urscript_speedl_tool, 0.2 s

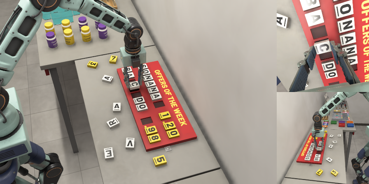R -18 946 938, 1 100 0, 96 -1 29, 43. Base. Camera 1007, 0 73 68, 100 0 0

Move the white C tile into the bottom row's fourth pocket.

speedl(in_tool([-0.003, -0.006, 0.045, 0.00, 0.00, 0.00]), a=5)
rq_move(192)
set_base([0.000, 0.000, 0.00])
